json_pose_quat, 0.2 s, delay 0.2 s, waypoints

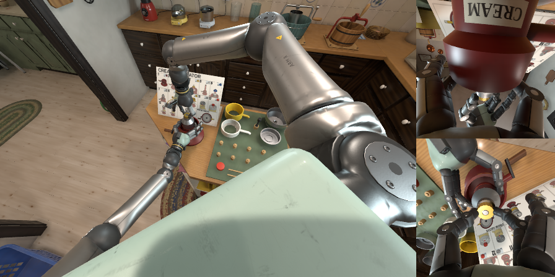R 608 -176 190, -1 0 -100, 94 34 -1, 23, tips 0 -21 144, 23 77 145, 0 19 146, -23 85 143. L 601 -171 124, 72 -69 0, 69 72 -1, 61, tips 0 42 145, 23 -77 145, 0 -37 146, -23 -77 145. Base. Head -29 57. Camera 116 -34 738, 47 -26 -84, -48 -88 0
{"right": {"position": [0.608, -0.176, 0.190], "rotation": [0.004, -0.575, -0.818, 0.001], "gripper": 0.023, "thumb": [0.000, -0.021, 0.144], "index": [0.023, 0.077, 0.145], "middle": [0.000, 0.019, 0.146], "ring": [-0.023, 0.085, 0.143]}, "left": {"position": [0.601, -0.171, 0.124], "rotation": [0.655, 0.262, 0.656, -0.268], "gripper": 0.061, "thumb": [0.000, 0.042, 0.145], "index": [0.023, -0.077, 0.145], "middle": [0.000, -0.037, 0.146], "ring": [-0.023, -0.077, 0.145]}, "base": [0.000, 0.000, 0.000], "head": [-0.500, 1.001]}

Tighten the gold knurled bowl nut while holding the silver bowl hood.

{"right": {"position": [0.608, -0.176, 0.191], "rotation": [0.004, -0.583, -0.812, 0.001], "gripper": 0.008, "thumb": [0.000, -0.003, 0.137], "index": [0.023, 0.078, 0.145], "middle": [0.000, -0.007, 0.134], "ring": [-0.023, 0.086, 0.142]}, "left": {"position": [0.602, -0.171, 0.123], "rotation": [0.657, 0.260, 0.656, -0.266], "gripper": 0.047, "thumb": [0.000, 0.022, 0.141], "index": [0.023, -0.078, 0.145], "middle": [0.000, -0.007, 0.139], "ring": [-0.023, -0.078, 0.145]}, "base": [0.000, 0.000, 0.001], "head": [-0.492, 1.001]}
